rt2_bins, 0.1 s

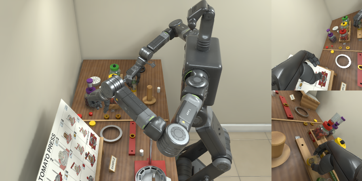R 367 -200 70, 0 0 -100, 72 69 0, 25, tips 15 25 124, 24 65 125, 7 65 125, -10 41 65, -21 39 59. L 417 331 333, 0 0 -100, -82 57 0, 26, tips 14 -26 124, 24 -67 125, 6 -67 125, -10 -40 66, -22 -39 60. Base. Camera 111 1220 1191, 13 -77 -63, -99 -17 0

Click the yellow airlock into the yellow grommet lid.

0 128 128 128 128 128 128 232 128 130 127 128 126 127 128 127 127 128 128 128 128 127 127 128 128 128 128 128 128 185 128 128 128 128 128 128 128 128 128 128 128 128 128 128 128 128 128 128
